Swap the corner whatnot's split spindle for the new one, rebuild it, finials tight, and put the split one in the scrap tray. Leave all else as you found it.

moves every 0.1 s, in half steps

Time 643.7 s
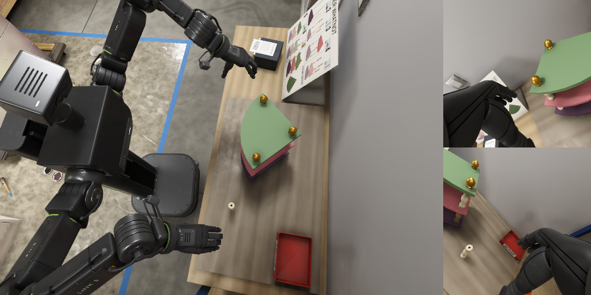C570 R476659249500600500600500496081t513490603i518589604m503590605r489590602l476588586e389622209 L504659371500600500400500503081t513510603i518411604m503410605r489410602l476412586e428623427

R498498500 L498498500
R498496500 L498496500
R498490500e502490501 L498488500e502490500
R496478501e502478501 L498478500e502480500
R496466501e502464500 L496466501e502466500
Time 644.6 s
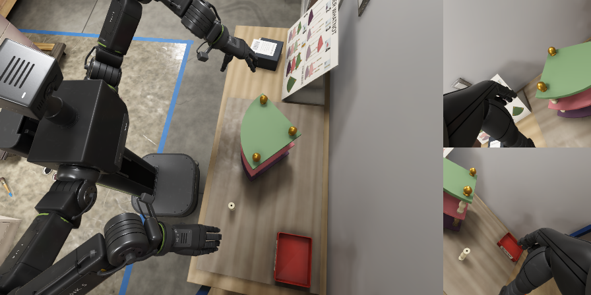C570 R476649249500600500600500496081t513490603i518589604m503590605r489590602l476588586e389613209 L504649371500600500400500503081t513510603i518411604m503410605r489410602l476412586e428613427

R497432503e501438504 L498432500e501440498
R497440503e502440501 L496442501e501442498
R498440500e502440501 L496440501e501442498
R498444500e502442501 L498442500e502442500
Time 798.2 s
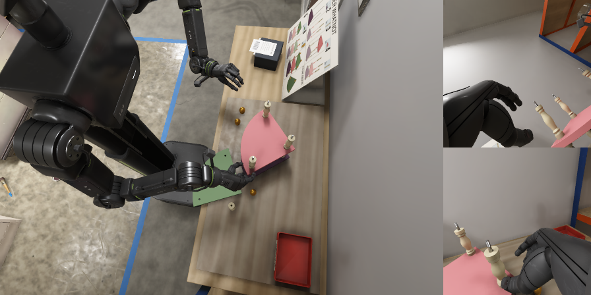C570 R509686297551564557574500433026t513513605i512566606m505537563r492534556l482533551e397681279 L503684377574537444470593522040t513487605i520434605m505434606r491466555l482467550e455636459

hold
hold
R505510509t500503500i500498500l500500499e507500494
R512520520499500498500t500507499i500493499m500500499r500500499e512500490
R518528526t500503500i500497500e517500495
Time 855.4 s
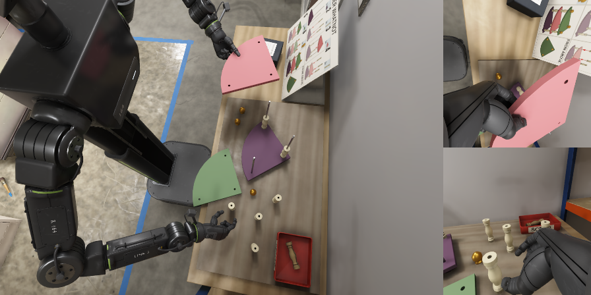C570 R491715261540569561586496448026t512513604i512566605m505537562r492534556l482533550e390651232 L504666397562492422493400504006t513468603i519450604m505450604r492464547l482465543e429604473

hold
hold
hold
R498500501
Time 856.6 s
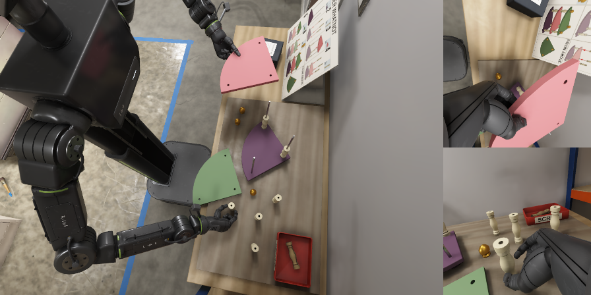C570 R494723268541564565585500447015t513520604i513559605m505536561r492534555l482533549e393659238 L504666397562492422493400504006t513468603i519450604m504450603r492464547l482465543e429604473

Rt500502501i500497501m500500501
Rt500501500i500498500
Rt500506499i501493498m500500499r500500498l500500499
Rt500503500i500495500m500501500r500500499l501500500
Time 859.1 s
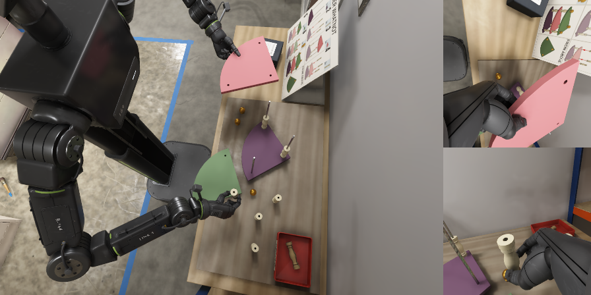C570 R499696279544565562581500442008t513525604i514553604m505538552r491535547l482534543e393654234 L504666397562492422493400504006t513468603i519450604m504450603r492464547l482465543e429604473

R534342592502516501500e559528519
R534342592502514501500e581540531
R536350590502514501500e602546544
R543380579502512501500e613548555
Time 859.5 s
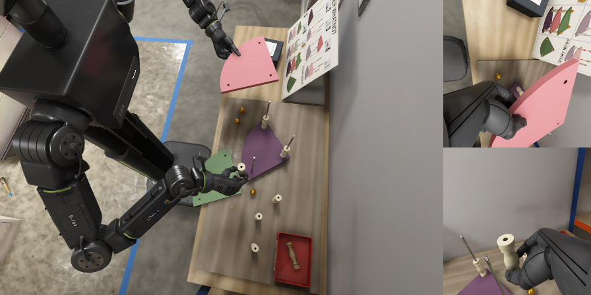C570 R505672294549564559576502435008t513525604i514553604m505538552r492535547l482535543e404660238 L504666398562492422493400504006t513468603i519450604m504450603r492464547l482465543e429604473

R551414569500510500500e613542564
R552452552500508500500e593532559
R544476538
R528492519
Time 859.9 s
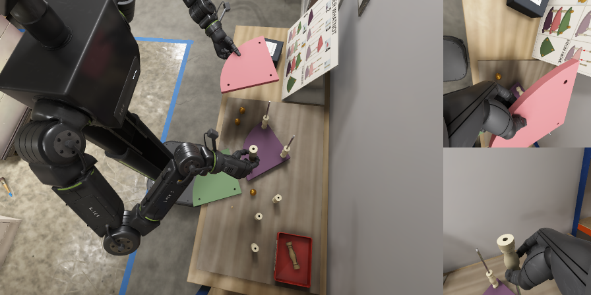C570 R513664303551565557573502432008t513525604i514553604m505538552r492535547l482535543e420666248 L504667398562492422493400504006t513468603i519450604m504450603r492464547l482465543e429604473

hold
hold
hold
hold
hold
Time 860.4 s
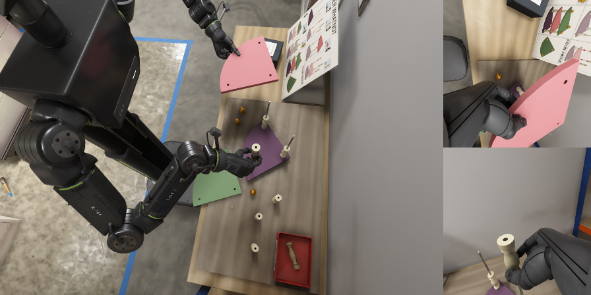C570 R514664303551565557573502432008t513525604i514553604m505538552r492535547l482535543e422666249 L504666398562492422493400504006t513468603i519450604m504450603r492464547l482465543e429604473

hold
hold
hold
R497500497500502500500
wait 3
R498502499501500502500
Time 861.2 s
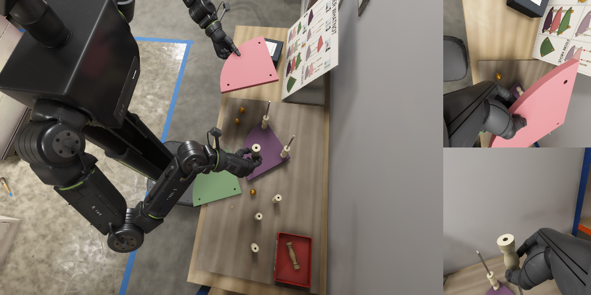C570 R515664303551565556573502431008t513525604i514553604m505538552r492535547l482535543e422667249 L504666398562492422493400504006t513468603i519450604m504450603r492464547l482465543e429604473

R496506499
R496510499
R496514499502500501500
R498516499
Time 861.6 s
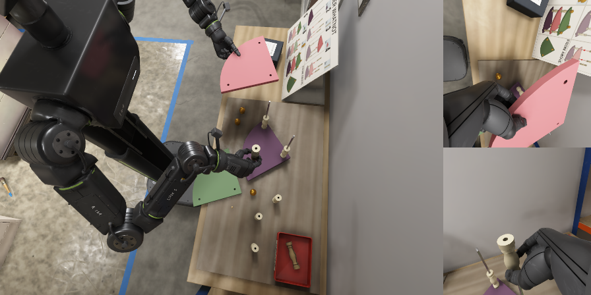C570 R514665303551565557573503431008t513525604i514553604m505538552r492535547l482535543e421667250 L504666398562492422493400504006t513468603i519450604m504450603r492464547l482465543e429604473

R498516499
R498510499500500500500
hold
hold
hold
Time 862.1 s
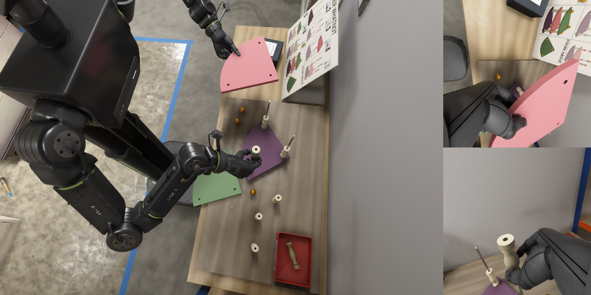C570 R514668303550565557573504431008t513525604i514553604m505538552r492535547l482535543e420667250 L504666398562492422493400504006t513468603i519450604m504450603r492464547l482465543e429604473

R496522499
R496546499
R496572499
R497584497e469512509
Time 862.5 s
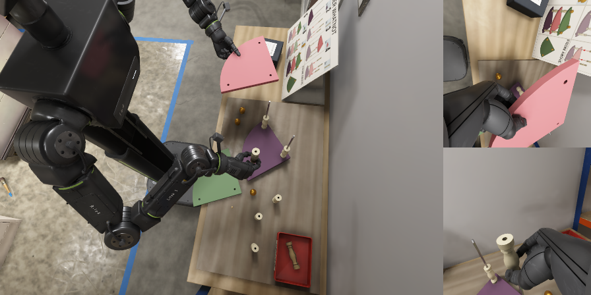C570 R514673303550565557573504431008t513525604i514553604m505538552r492535547l482535543e417669251 L504666398562492422493400504006t513468603i519450604m504450603r492464547l482465543e429604473

R497590497t502510497r500501500e469512509
R497592497e472512512 Lt506459469i497524486m499522485
R498592499e474514518
R498592499e477516521
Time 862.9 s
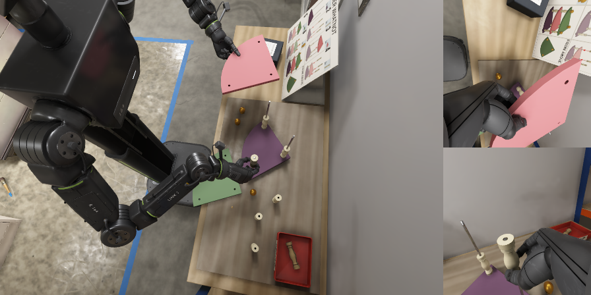C570 R514688303550565557573504431008t513525604i514553604m505538552r492536547l482535543e413671253 L504666398562492422493400504006t513468603i519450604m505450604r492464547l482465543e429604473

R498592499e479516522
R496592499e482516526
R498592499e487516527
R496590499
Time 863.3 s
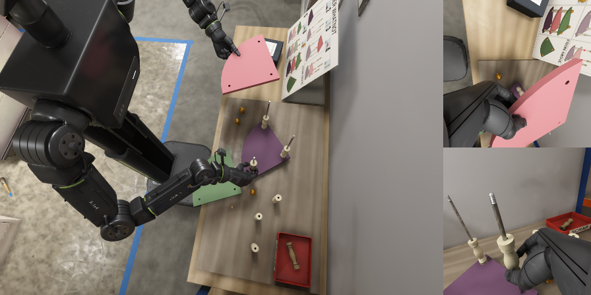C570 R514705303551565557573504431008t513525604i514553604m505538552r492536547l482535543e410673256 L504666398562492422493400504006t513468603i519451604m505450604r492464547l482465543e429604473

R496584499
R496572499
R498554499
R498536499t501508498i500493498
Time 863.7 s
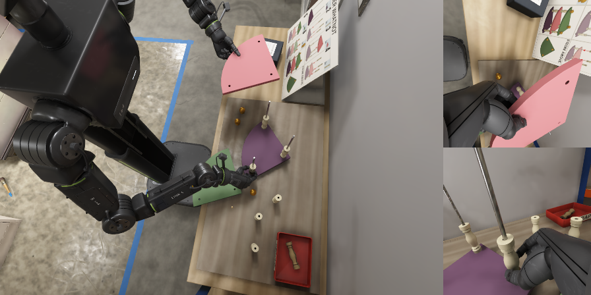C570 R514716303551565557573504431008t513525604i514553604m505538552r492536547l482535543e408676261 L504666398562492422493400504006t513468603i519451604m505450604r492464547l482465543e429604473

R498520499t500503500i500498500
R498510499t500499500i500501500
Rt500499500
Rt500498500i500502500
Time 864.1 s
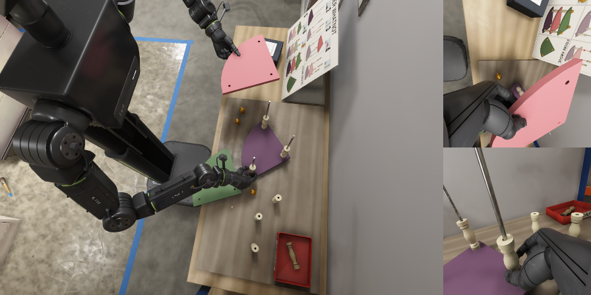C570 R514718303551565557573504431011t513523604i513554605m505538552r492536547l482535543e408676262 L504666398562492422493400504006t513468603i519451604m505450604r492464547l482465543e429604473

Rt500498500i500502500
Rt500494500i500506500m500500502r500499501l500500501
Rt500491500i500509500m500499505r500498503l501498502
Rr500499505l500498504
Ri500506500m500500505l500499503
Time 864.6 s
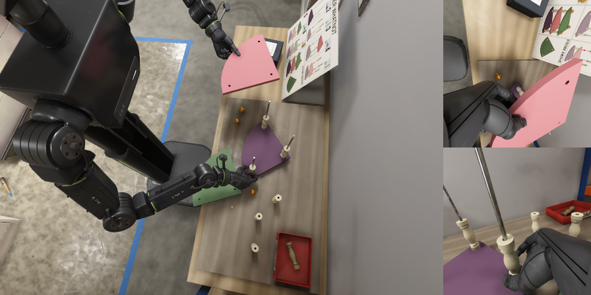C570 R514718303551565557572504431022t513515604i513563605m505537556r492534550l482533545e408676262 L504666398562492422493400504006t513468603i519451604m505450604r492464547l482465543e429604473

Rm500500505r500500502l500500502
R491490490r500500502l500501503 L502496485500498500500
R479474477498500501500m500499503 L508498460500496500500
R456448471485498490500t500503500i500498500r500500503l501499503 L515500427500492500500
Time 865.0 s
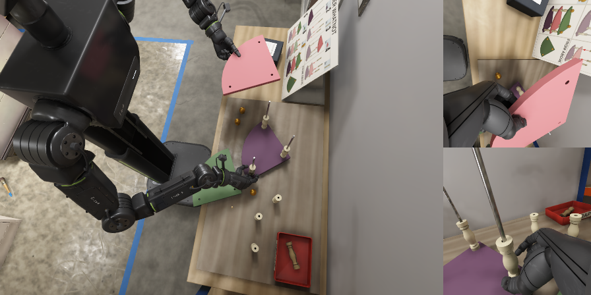C570 R513717302551565557572504431026t513513604i513566605m505537561r492534553l482534548e407676261 L505667396563492422493400504006t513468603i519451604m505450604r492464547l482465543e430605473

R431422478461494473500t500508499i500494500m500499500r500500501l501499501e424484474 L523500398500488500500
R418396498435488454500t500502500i500499500m500500501r500500502l501499501e401490497 L530498379498486501500
R414374520414484437500t499499500e395496517 L534498370498484499500
R430358540400482426500i499502501e412502533 L535498366498484499500
